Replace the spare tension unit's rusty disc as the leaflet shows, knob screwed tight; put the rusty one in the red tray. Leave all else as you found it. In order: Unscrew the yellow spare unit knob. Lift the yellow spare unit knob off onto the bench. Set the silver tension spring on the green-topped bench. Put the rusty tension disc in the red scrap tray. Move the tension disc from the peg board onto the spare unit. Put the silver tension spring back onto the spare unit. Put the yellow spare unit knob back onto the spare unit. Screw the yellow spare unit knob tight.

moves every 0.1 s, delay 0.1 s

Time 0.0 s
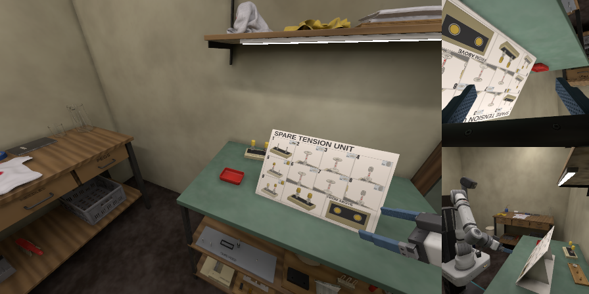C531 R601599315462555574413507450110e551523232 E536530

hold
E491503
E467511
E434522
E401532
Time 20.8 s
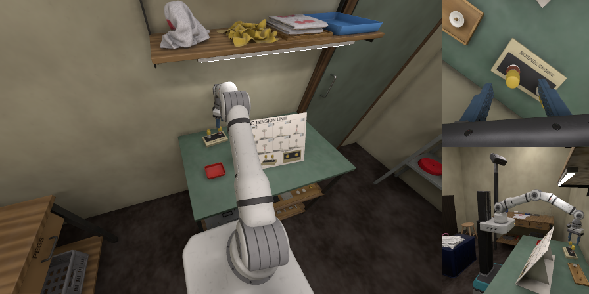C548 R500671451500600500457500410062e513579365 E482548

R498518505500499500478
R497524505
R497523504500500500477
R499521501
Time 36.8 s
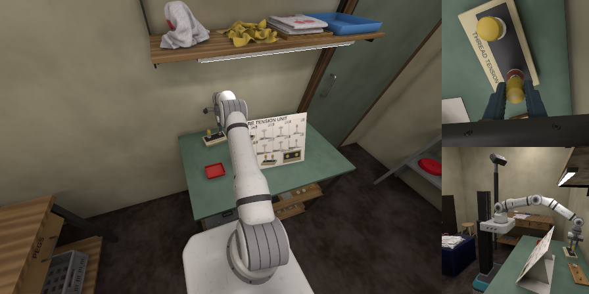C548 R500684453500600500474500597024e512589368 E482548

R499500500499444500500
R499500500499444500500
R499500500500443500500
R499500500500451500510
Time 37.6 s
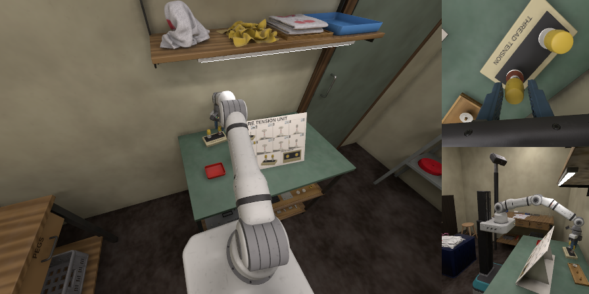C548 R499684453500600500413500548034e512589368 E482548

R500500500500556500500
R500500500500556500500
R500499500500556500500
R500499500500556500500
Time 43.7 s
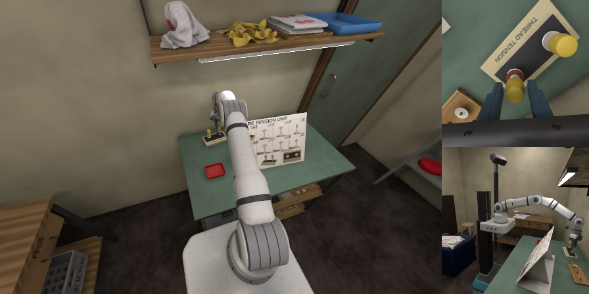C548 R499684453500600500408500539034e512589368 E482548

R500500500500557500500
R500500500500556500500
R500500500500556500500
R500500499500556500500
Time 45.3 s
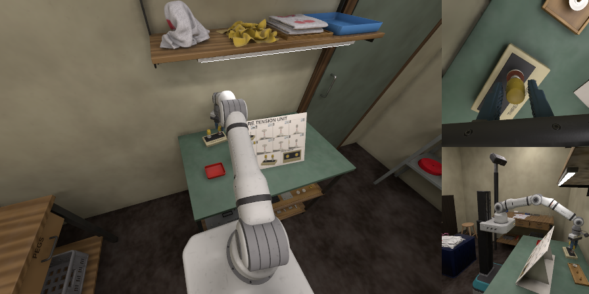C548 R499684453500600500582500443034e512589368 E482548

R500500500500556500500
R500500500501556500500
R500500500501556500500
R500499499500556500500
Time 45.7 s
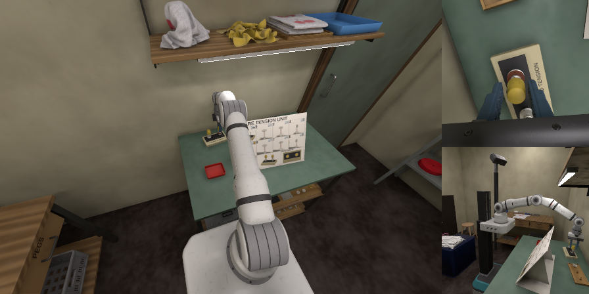C548 R499684453500600500512500401034e512589368 E482548

R500499500500556500500
R500500500500552500500
R500500499500533500500
hold
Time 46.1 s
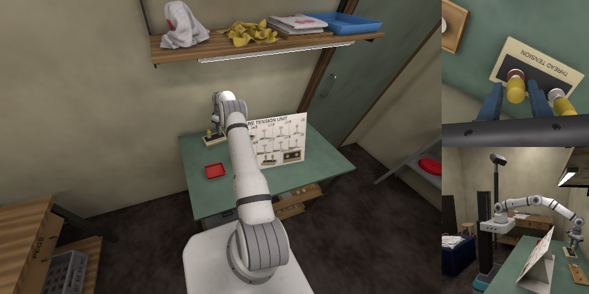C548 R499684453500600500436500423034e512589368 E482548

hold
R500500500500500500466
hold
hold
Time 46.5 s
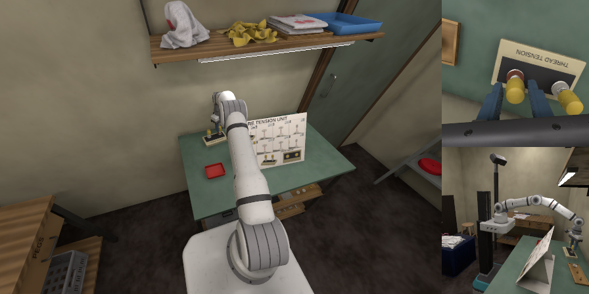C548 R499684453500600500428500431033e512589368 E482548

hold
hold
hold
R500499500500477500500
R500499500500455500500
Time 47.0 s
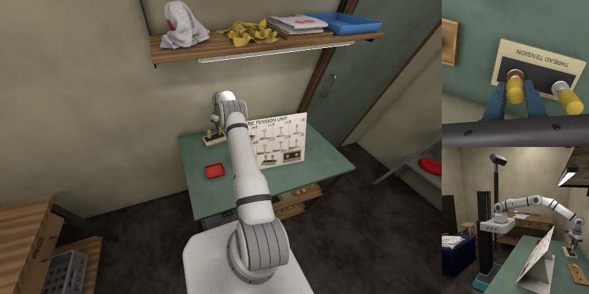C548 R499684453500600499428500431024e512589368 E482548

R500499500500447500500
R500499500500446500500
R500499500500445500500
R500499500500446500500
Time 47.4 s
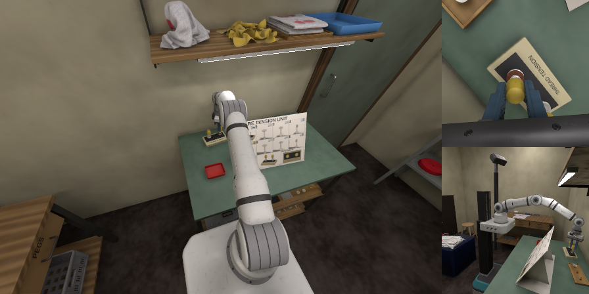C548 R499684453500600500492500400024e512589368 E482548

R500499500500446500500
R500499500500446500500
R500499501499446500500
R500499501499446500500
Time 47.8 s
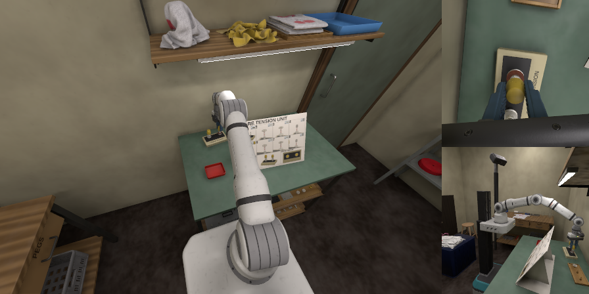C548 R499684453500600501567500426024e512588368 E482548

R500499501500445500500
R500499501500445500500
R500499501500446500500
R500499501500446500500
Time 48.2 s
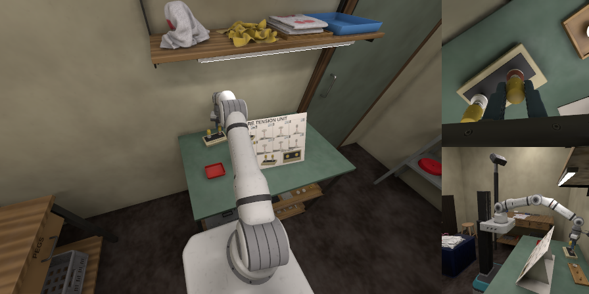C548 R499684453500600500600500498024e512589368 E482548

R500499501500446500500
R499499501500446500500
R499499501500446501500
R499499501500445501500
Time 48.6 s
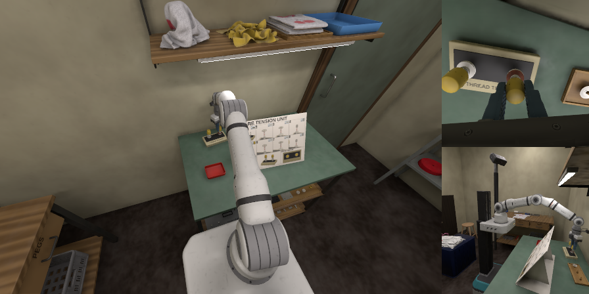C548 R499684453500600500571500570024e512589368 E482548

R499499501500445500500
R499499500500446500500
R499499500500446500500
R499499500499446500500
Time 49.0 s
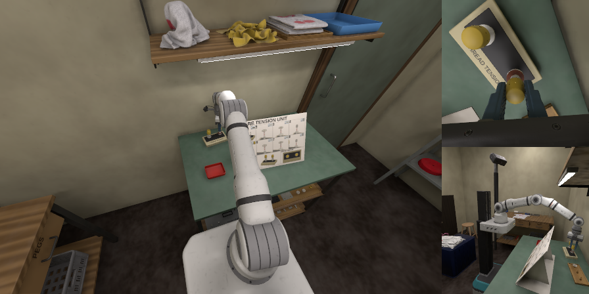C548 R499684453500600500498500600024e512589368 E482548

R499499500499446500500
R500500500500446500500
R500500500500446501500
R500500500500449501500
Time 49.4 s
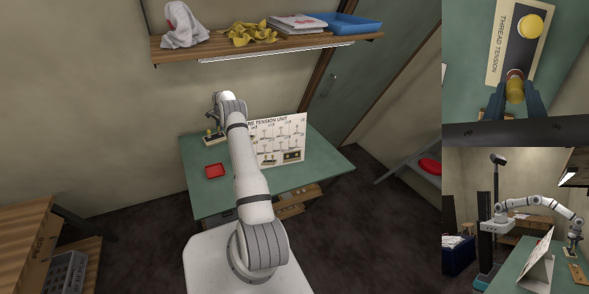C548 R499684453500600500426500568024e512589368 E482548

R500499500500468500500
R500498499500488500500
hold
R500499500
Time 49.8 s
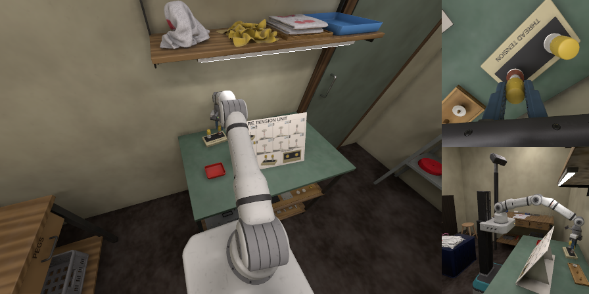C548 R499683453500600500403500525024e512589368 E482548

hold
hold
R498492495500503500500
R494486488500507500500
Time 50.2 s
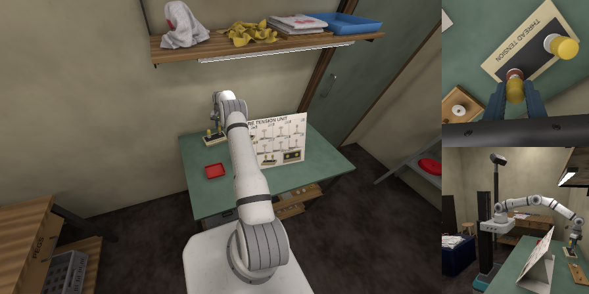C548 R499683453500600500403500525024e512589368 E482548

R489489479500512500500
R486499473500516500500
R484506471500517500500
R483507470500518500500
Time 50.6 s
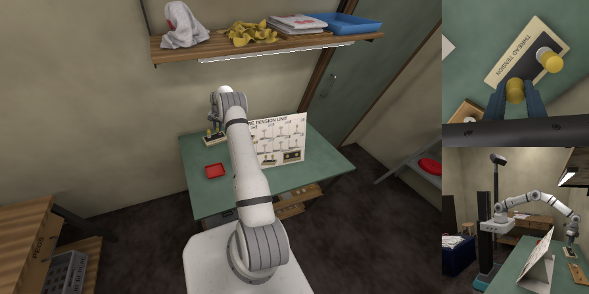C548 R495680445500600500409500541024e510578364 E482548

R484508469500518500500
R484509469499518500500
R484510469499518500500
R484512470500517500500
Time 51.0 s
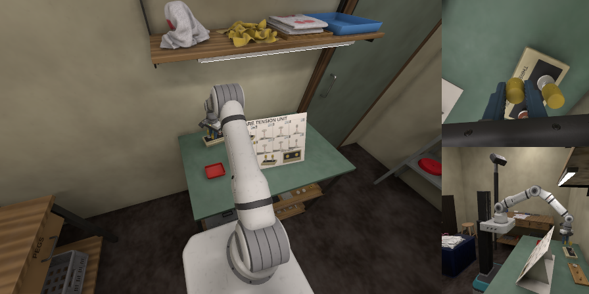C548 R488684432500600500423500563024e505570359 E482548

R486521474500517500500
R489530480500516500500
R493534488499512500500
R498531495500508500500
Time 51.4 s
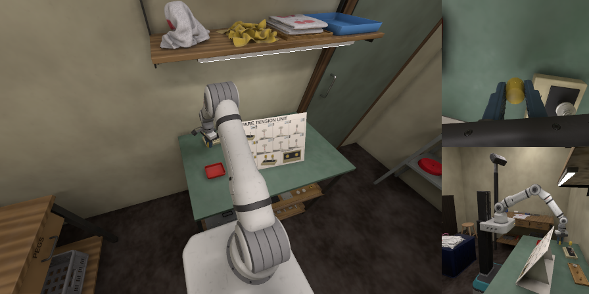C548 R482693421500600500441500581024e501569358 E482548

R500521499500504500500
R500512500500501500514
R500505500
hold
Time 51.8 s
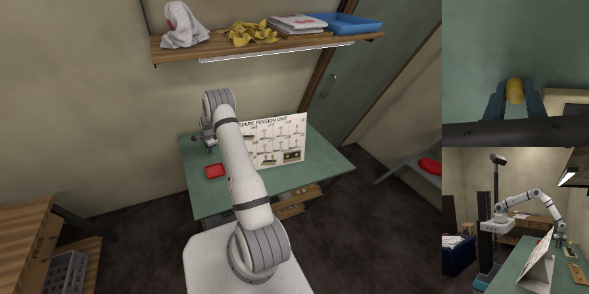C548 R481703420500600500448500585024e499575360 E482548

hold
hold
hold
R500486500
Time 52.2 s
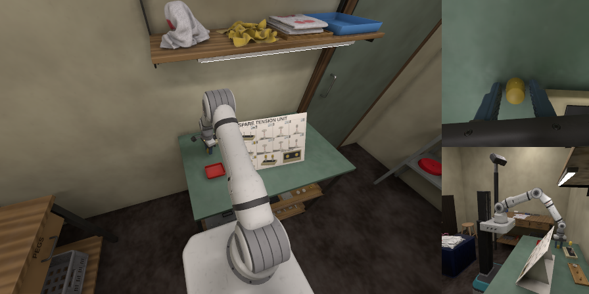C548 R481703420500600500447500585038e499575360 E482548

R500474500500501500500
R500473500501506501500
R501481501502511501500
R501488503502515501500
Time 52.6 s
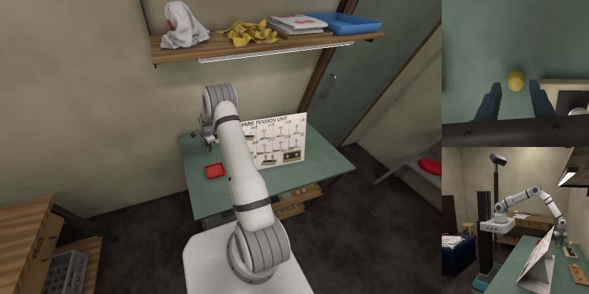C548 R481694420499600501453499588038e500569358 E482548

R501493502503517501500
R501496502503518501500
R501497502503518502500
R501498502502519502500
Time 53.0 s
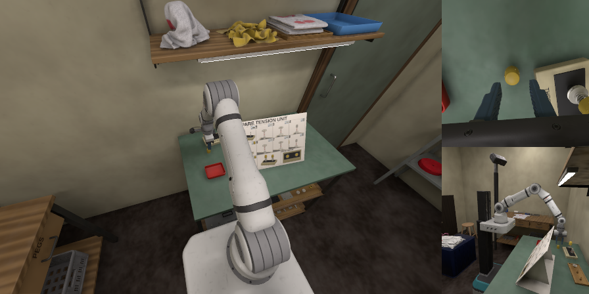C548 R482691421498600505476495597038e501566356 E482548

R501498502502519502500
R501498503503518502500
R502498503503518503500
R502498504504518503500
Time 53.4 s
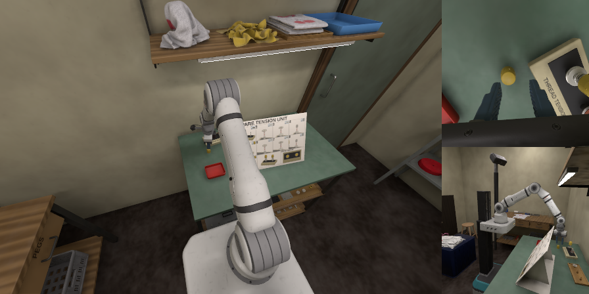C548 R482691422497599510504490599038e502565355 E482548

R503498505504518503500
R503498505504518504500
R504497506504518505500
R505497507505517505500
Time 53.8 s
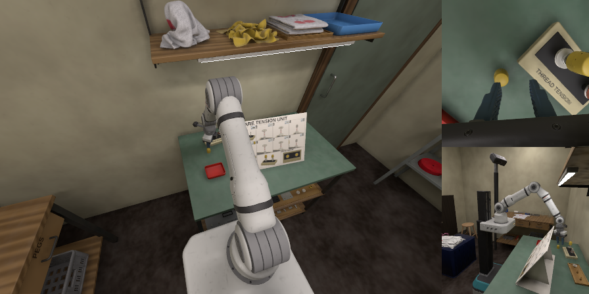C548 R484690424495599516532486594038e503563355 E482548

R505497509506517505500
R506497510506517505500
R508496510506517506500
R509496512507516506500
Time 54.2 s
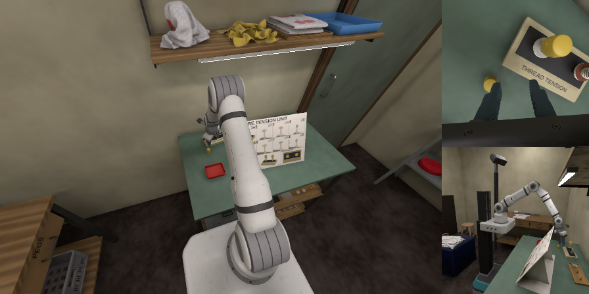C548 R486689428493596526556482581038e505561354 E482548

R509496513508515506497
R510496514509515507500
R511495515509515508500
R512495516510514508500
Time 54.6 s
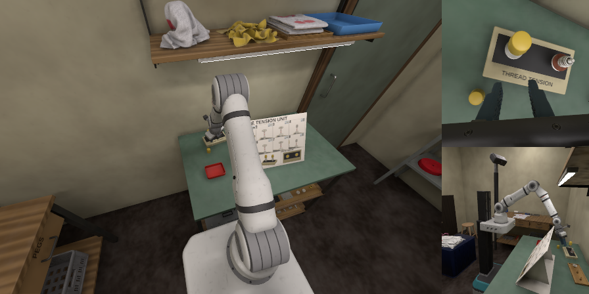C548 R490687434491591540575480563035e507560354 E482548

R512495516510514508500
R512496516510514508500
R513496515510513509500
R511497514509513510500
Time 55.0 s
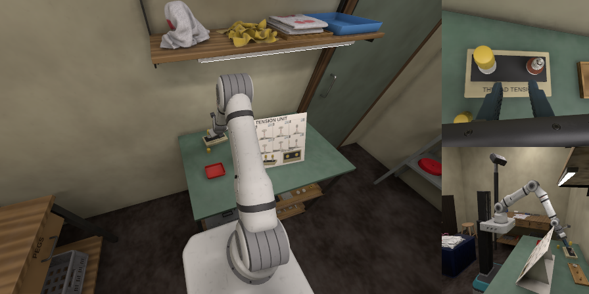C548 R495685440491585553587481545035e510561355 E482548

R509498513509513510500
R508500511509513511500
R507501508508512511500
R504501505506510509500
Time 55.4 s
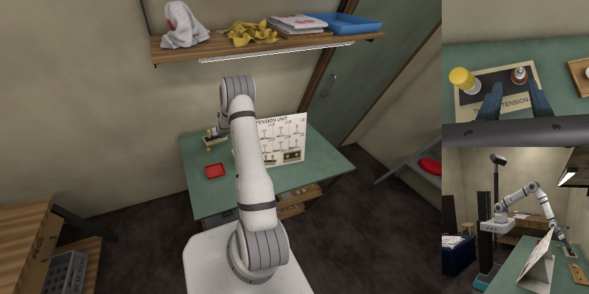C548 R500684446490574567597493523035e513563356 E482548

R501502503504507507500
R500502501502504504500
hold
hold
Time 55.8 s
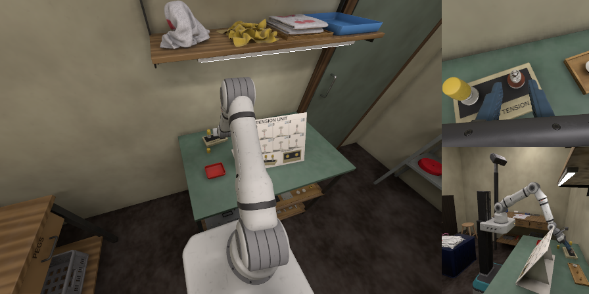C548 R500685447490570571599500514035e513565358 E482548

hold
R499503507500500500495
R498505515500500500492
R497507518
R498506515
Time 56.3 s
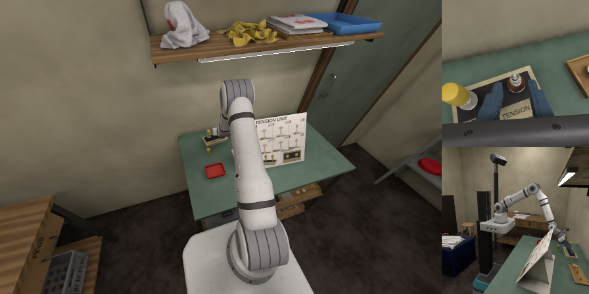C548 R500686451490570571599500514030e513567359 E482548

R499503508
hold
R500499500
R500499500500500500473
hold
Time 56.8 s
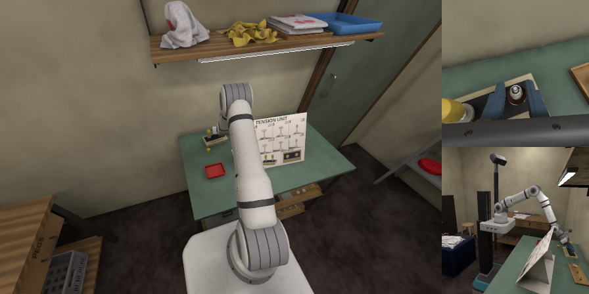C548 R499688455490570571599500514027e513570361 E482548

R500500500
hold
hold
hold
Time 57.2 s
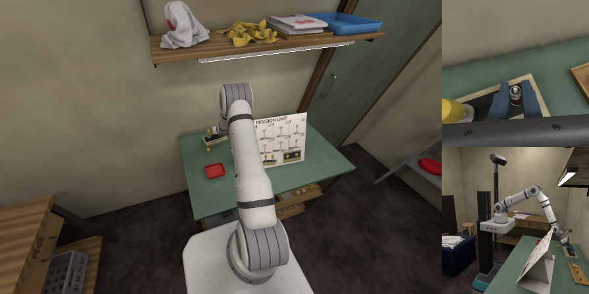C548 R499688455490570571599500514016e513570361 E482548

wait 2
R500490500
R500480499
R500475498
R499478494
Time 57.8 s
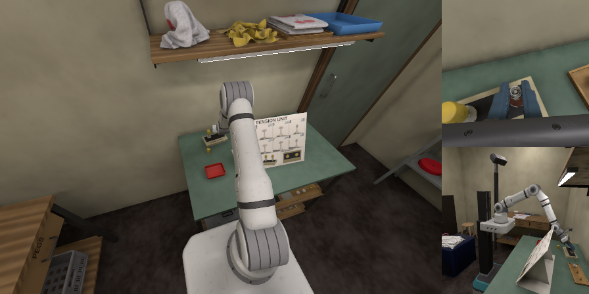C548 R499684455490570571599500514016e513567359 E482548

R496494481500499500500
R494511468500498500500
R494523462500498500500
R494527462500498500500
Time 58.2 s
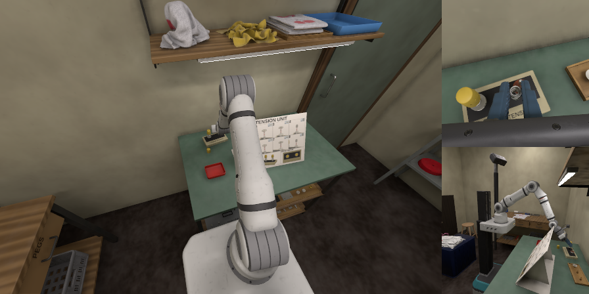C548 R498681447489569571599500515016e512562356 E482548

R494530463500498500500
R494530466500498500500
R496528475500498500500
R498523486
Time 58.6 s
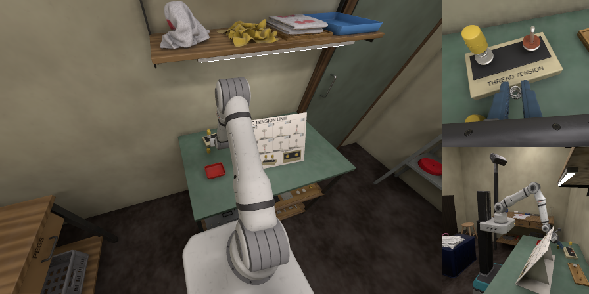C548 R495694431487569571598500518016e509565358 E482548

R500516494
R500510499500500501515
R500504500
hold
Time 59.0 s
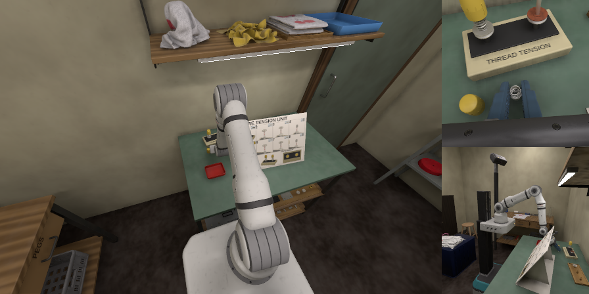C548 R495701428486569571598500519017e508571360 E482548

hold
hold
hold
R501488494
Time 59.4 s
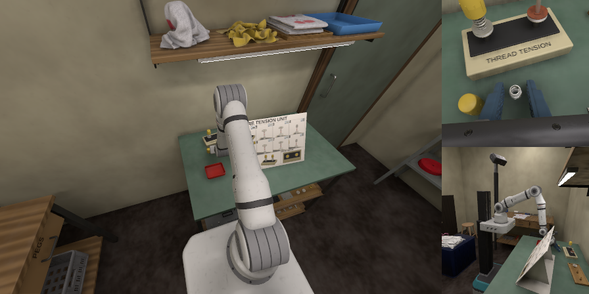C548 R495701428486569571598501519030e508571361 E482548

R502476490
R501470504
R499474525499500499504
R500481542498501499500
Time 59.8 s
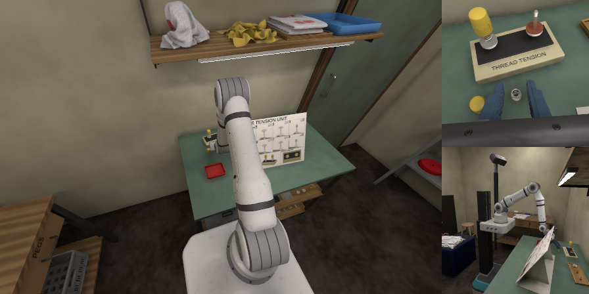C548 R495692429486569571598500519030e509564357 E482548

R503487547497502500509
R509492539497503500500
R513495527498503499500
R511497515499502499500
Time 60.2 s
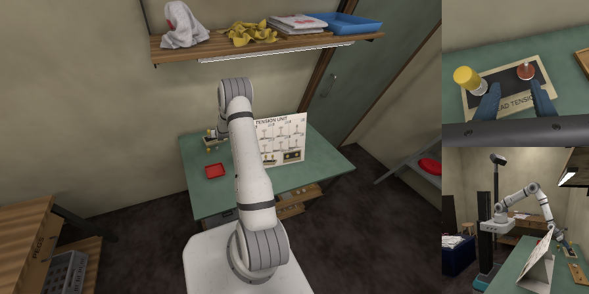C548 R497687446489572568599500516041e511565357 E482548

R507498507499502500500
R504499503
R501499501500500500503
hold
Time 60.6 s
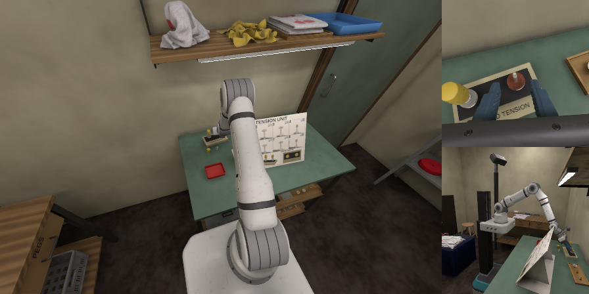C548 R500686449490573568599500514041e513566358 E482548

hold
hold
hold
hold
R499504506500500500497
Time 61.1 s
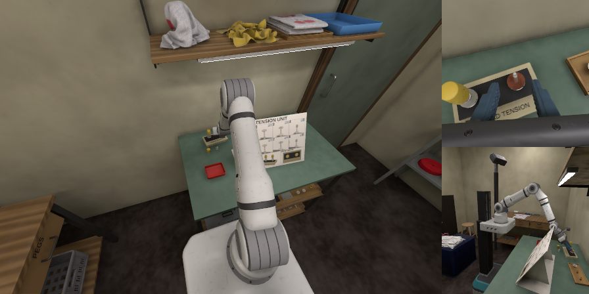C548 R500686449490573568599500514044e513566358 E482548

R499507512
R498509514
R498507512500500500497
R499504507
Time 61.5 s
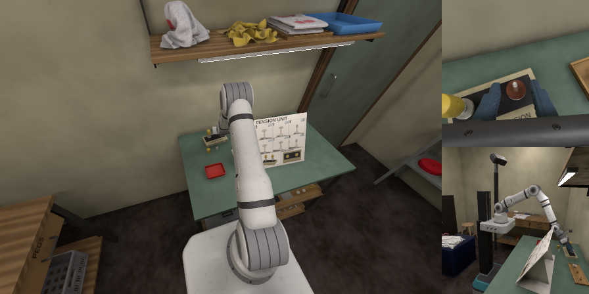C548 R499689453490573567599500514038e513569360 E482548

hold
hold
R500499499500500500462
hold
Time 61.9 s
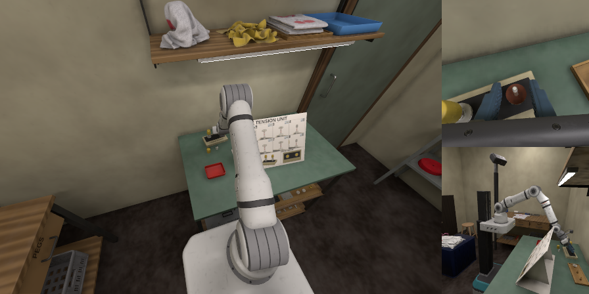C548 R499690455490573567599500514034e513571361 E482548

hold
hold
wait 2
R500489500
R500479500
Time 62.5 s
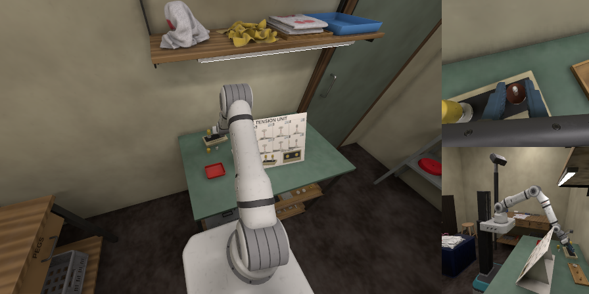C548 R499690455490573567599500514026e513571361 E482548

R500472498
R499474493
R497484478500499500500
R495495460500498500500
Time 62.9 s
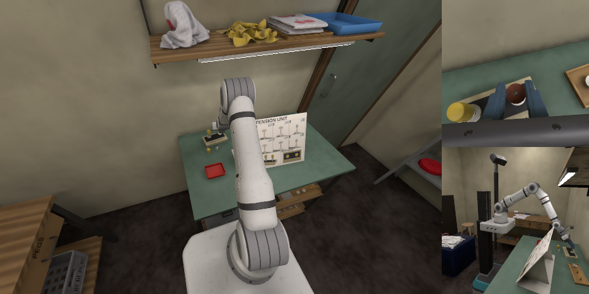C548 R499681454490573567599500514026e513563357 E482548

R494503451500498500500
R494507449500498500500
R494509449500497500500
R494510448500497500500
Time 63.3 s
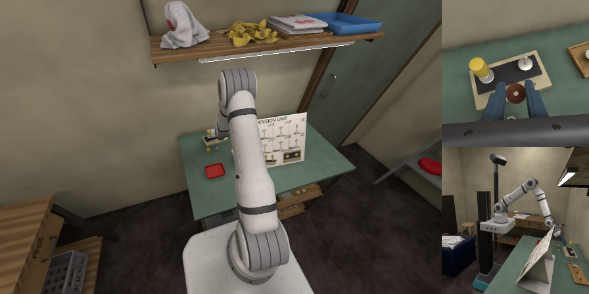C548 R497680434488573567599500517026e511555351 E482548

R494509448500497500500
R494510448500497500500
R494510449500496500500
R494510449499496500500
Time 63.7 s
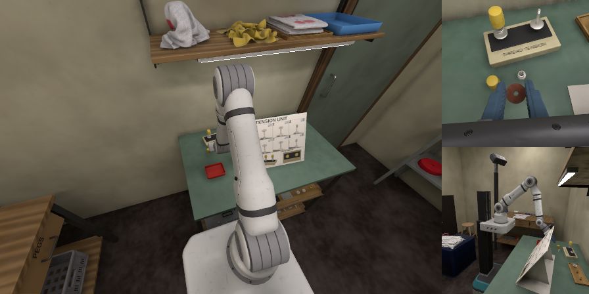C548 R494684412485573567598500521026e508552348 E482548

R493510450499496500500
R494511452500496500500
R495513463500496500500
R497514477
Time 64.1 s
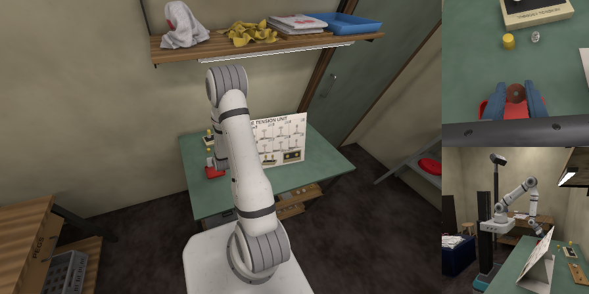C548 R491688390482573566596500527026e504552347 E482548

R499512489
R499508496500499501500
R500504499
hold
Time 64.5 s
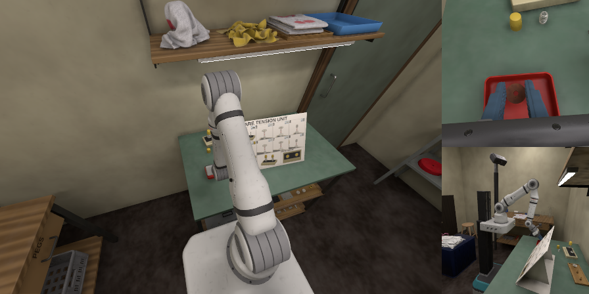C548 R490693384480573565596500530026e501557350 E482548

hold
hold
R502506500
R504511499500501500500
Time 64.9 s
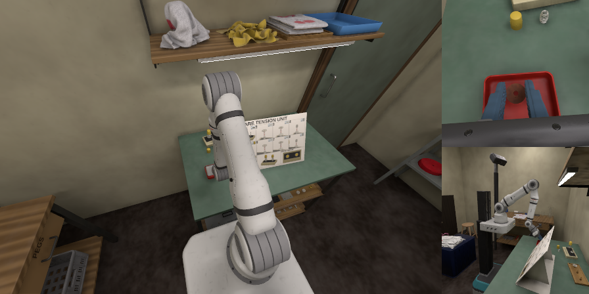C548 R490694384479573565595501530026e501557350 E482548

R503512499
R501509499
R501508499
R501507500500500500515
